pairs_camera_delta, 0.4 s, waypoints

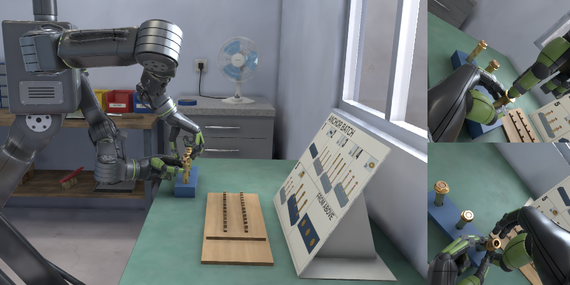R -84 37 1239, -3 98 21, 96 -3 29, 30, tips 15 24 124, 24 69 125, 6 69 125, -10 40 66, -21 40 59. L -90 78 1250, 96 20 -17, -21 22 -95, 12, tips 15 -32 124, 24 -58 126, 7 -59 125, -10 -40 60, -21 -40 54. Base. Camera 441, 2 -97 -23

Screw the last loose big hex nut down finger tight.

R: position x=+0 y=+0 z=+0 thumb thumb_x=+0 thumb_y=+0 thumb_z=+0 index index_x=+0 index_y=+1 index_z=+0 middle middle_x=+0 middle_y=+0 middle_z=+0 ring ring_x=+0 ring_y=+0 ring_z=+0 little little_x=+0 little_y=+0 little_z=+0 | L: position x=+0 y=+1 z=+1 grip=-12 thumb thumb_x=+2 thumb_y=-17 thumb_z=-6 index index_x=-2 index_y=+10 index_z=-4 middle middle_x=-1 middle_y=+7 middle_z=-3 ring ring_x=+0 ring_y=-1 ring_z=-3 little little_x=+0 little_y=-1 little_z=-3 | base forward=+0 left=+0 turn_left=+0.0
